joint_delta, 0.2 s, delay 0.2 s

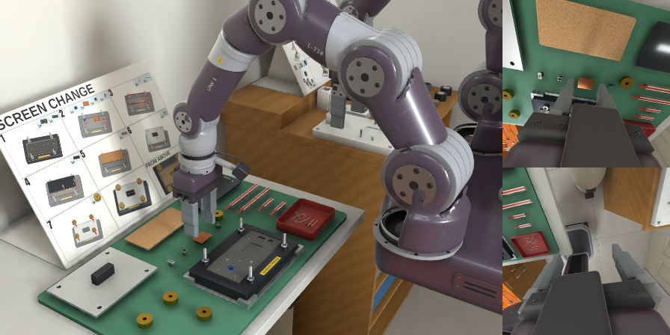R joints 0 -1 21 120 0 40 0, 345 -187 177, 0 0 -100, 0 -100 0, 94. L joints -1 33 23 91 -1 33 2, 475 185 49, 0 1 -100, 1 -100 -1, 44. Torso joints 687. Base. Camera -127 947 682, 47 -75 -47, -84 -54 1

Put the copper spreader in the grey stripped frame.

L500522510491505475501497 B500500500
